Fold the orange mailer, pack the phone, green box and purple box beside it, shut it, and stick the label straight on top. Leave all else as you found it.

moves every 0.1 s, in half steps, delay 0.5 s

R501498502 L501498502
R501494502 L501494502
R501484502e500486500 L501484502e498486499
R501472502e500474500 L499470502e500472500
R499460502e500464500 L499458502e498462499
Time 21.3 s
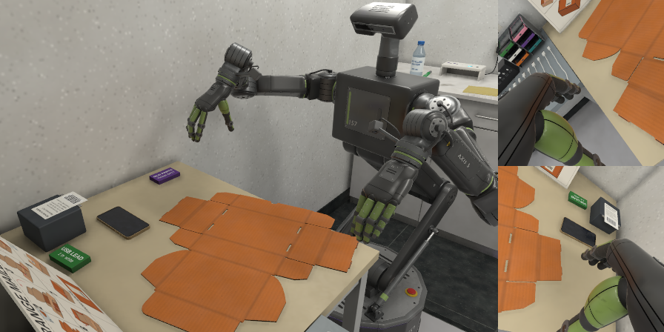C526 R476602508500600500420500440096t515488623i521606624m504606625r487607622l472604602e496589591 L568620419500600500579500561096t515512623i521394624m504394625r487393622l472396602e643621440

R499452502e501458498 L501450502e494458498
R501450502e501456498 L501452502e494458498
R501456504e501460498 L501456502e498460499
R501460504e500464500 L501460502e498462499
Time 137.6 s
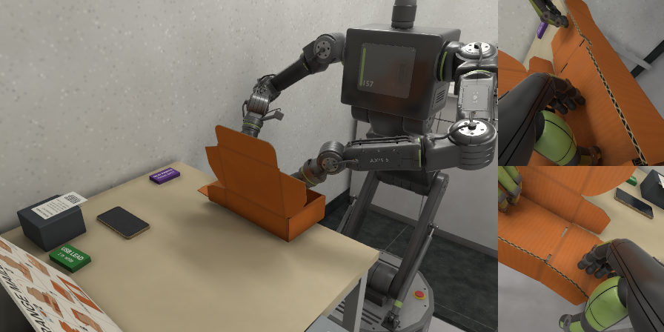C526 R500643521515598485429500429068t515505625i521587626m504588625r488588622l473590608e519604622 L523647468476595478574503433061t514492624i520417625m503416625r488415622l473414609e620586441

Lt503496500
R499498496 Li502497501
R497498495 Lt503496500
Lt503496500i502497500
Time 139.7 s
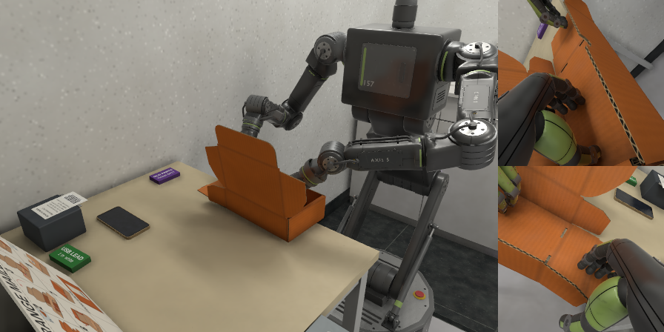C526 R499642521515598485430500429068t515505625i521587626m504588625r488588622l473590608e542628605 L523647467476595478574503433060t515491624i521416625m504416626r488415622l473414609e620585441

hold
hold
R482502476
R463506452
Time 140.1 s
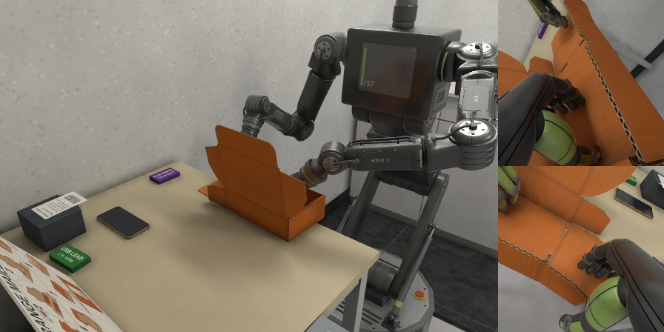C526 R500642521515598485430500429068t515505625i521587626m504588625r488588622l473590608e549633598 L523647467476595478574503433060t515490624i521416625m504416626r488415622l473414609e620585441

R462506444
R471504442
R490504439
R511506437t501502500
R527506441 Li501497500
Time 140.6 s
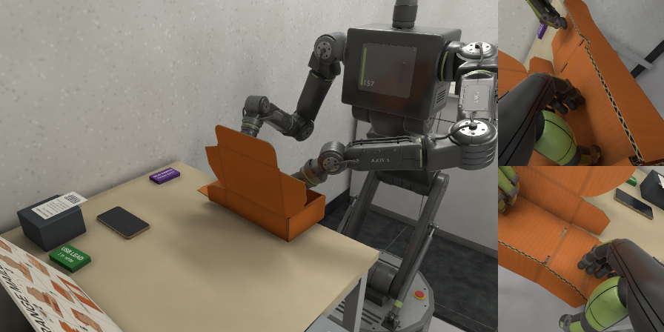C526 R497643517515598485430500429068t515505625i521587626m504588625r488588622l473590608e545632593 L523647467476595478574503433060t515490624i521416625m504416626r488415622l473414609e620586441

R537502448 Lt504494501
R549502458500502500500t503502500e509504484 Li501498500
R550500470e504502499
R506498500t503501500
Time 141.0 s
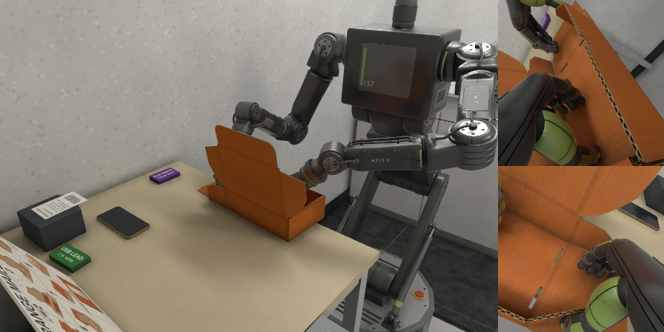C526 R492644504515598485430500429069t513504624i521587626m504588625r488588622l473590608e541632582 L523647467476595478574503433060t515491624i521416625m504416626r488415622l473414609e620585441

R458498526
R437496539t501499500 L504524501502500499500t504495500
R438494543t500499500
R443492547t499499500 Li500498500
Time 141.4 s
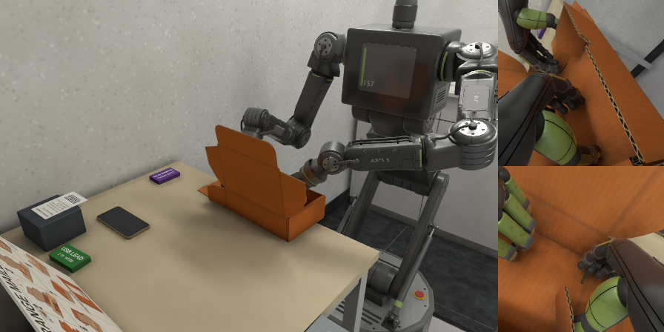C526 R501645494515598485429500429066t514506624i521587626m504588625r488588622l473590608e543632578 L523647467477595478574503433060t515490625i521416625m504416626r488415622l473414609e620585441

R447490550t499499500
R444492545t499499500
R439496531
R439498504
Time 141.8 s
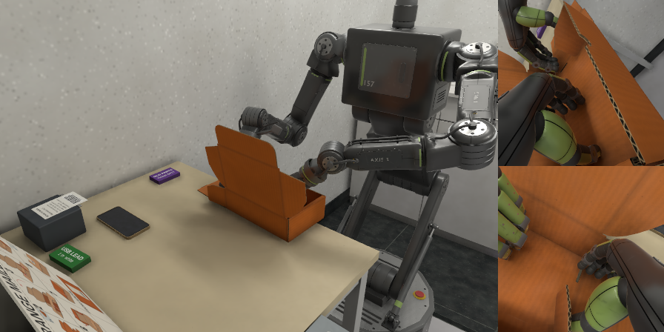C526 R493644499515598485429500429066t516507624i521587626m504588625r488588622l473590608e538630583 L523647467477595478574503433060t515490625i521416625m504416626r488415622l473414609e620585441

R442500478498500499500 Lt505494500
R452500457
R469500448499500498500
R502500447497500497500
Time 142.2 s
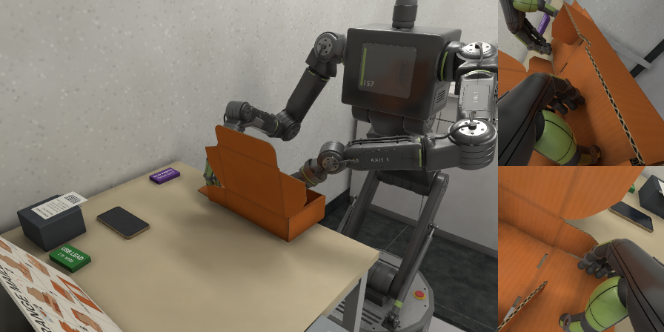C526 R481643509515598485429500429067t516506624i521587626m504588625r488588622l473590608e532627588 L523647468477595478574503433060t514491625i521416625m504416626r488415622l473414609e620585441

R533500455 Lt505494500i501498501
R548500491
R552502529501500502500
R552506546503500503500 Lt505494500
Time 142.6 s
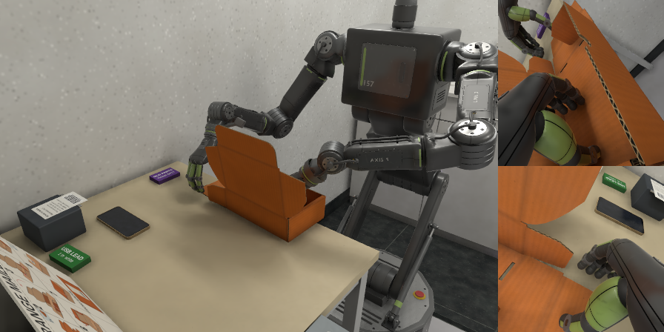C526 R469643504516597484429500429067t515506624i521587626m504588625r488588622l473590608e525623580 L523647468477595478574503433060t514491624i521416625m504416626r488415622l473414609e620585441

R553506540503500503500
R558506514 Li501498500
R561506488502500501500
R561504469i501498500
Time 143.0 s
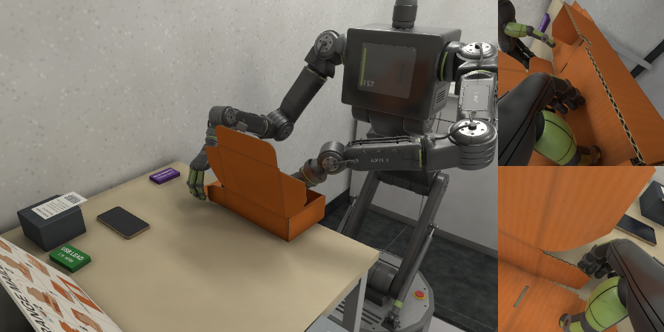C526 R478643500516597483429500429067t515506624i521587626m504588625r488588622l473590608e530626580 L523647467476595479574503433060t515491624i521416626m504416626r488415622l473414609e620585441

R555504459 Lt506493500
R546502448
R530500450
R491496502
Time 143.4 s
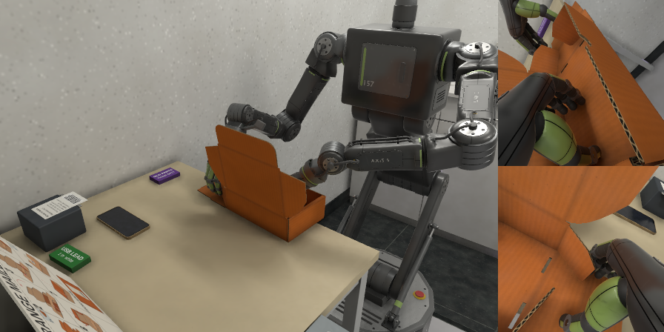C526 R489644504514598485429499430068t515506624i520589626m504588625r488588622l473590608e537630586 L523647467476595478574503433060t515491624i521416626m504416626r488415622l473414609e620586441

R452490561e484494541
R440488587497500503500i501501499
R452490584495500509500i500501500
R482494574490502522500
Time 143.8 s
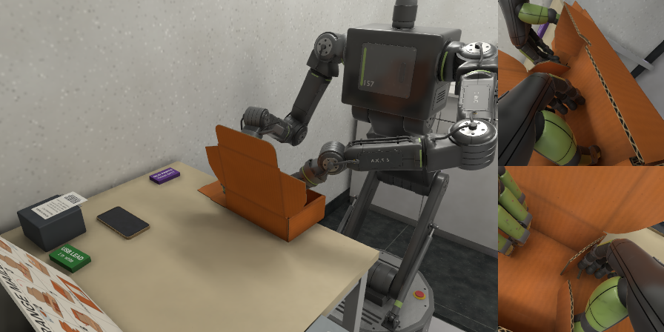C526 R500645494514598485429500430067t514506624i521587626m504588625r488588622l473590608e541632579 L523647467476595478574503433060t515491624i521416625m504416626r488415622l473414609e620586441

R513500566485504531500
R543508562482506541500 Li500498500
R561514558478506548500
R562522555474506549500
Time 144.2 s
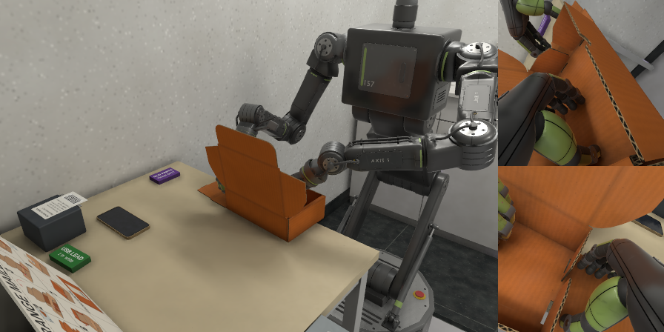C526 R490643509511598483429496429067t515506624i522588625m504588625r488588622l473590608e539630591 L523647467476595478574503433060t515491624i521416625m504416626r488415622l473414609e620585441

R553532548470506548500
R542546537469504543500
R532558528468502539500 Lt506493501i501499500
R517570513468500533500
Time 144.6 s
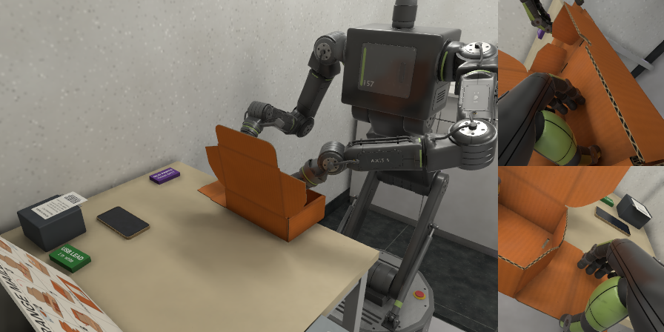C526 R497644522481594470433466435067t515506624i521588626m504588625r488588622l473590608e563632612 L523647467476595478574503433060t515491624i521416625m504416626r488415622l473414609e620586441

R501578498471500529500 Li501500500
R478570475478500521500e469532454
R459554455486500513500e447538446 Lt507494500
R465532463494500507500
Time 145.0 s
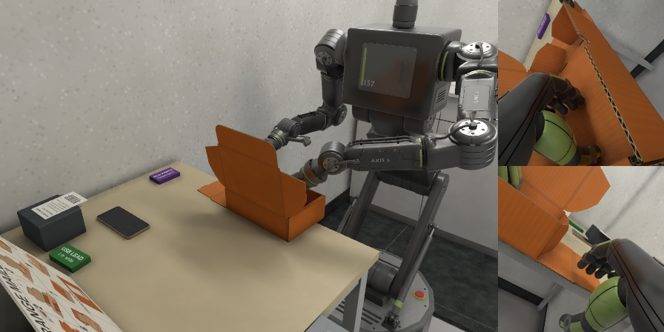C526 R505651530454576454446435446067t515506624i521588626m504588625r488588622l473590608e591625621 L523647467476595478574503433060t514490624i521415625m504416626r488415622l473414609e620586441

hold
R497500497500500500500m500501500
Li501500501
R499500498
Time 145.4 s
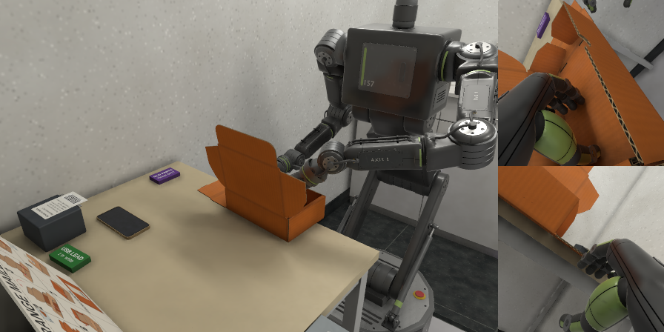C526 R503665527441555441461417461067t515506624i521588626m504588625r488588622l473590608e586630612 L523647467477595478574502433060t514490625i521415625m504416626r488415622l473414609e620585441

hold
hold
hold
R498502499
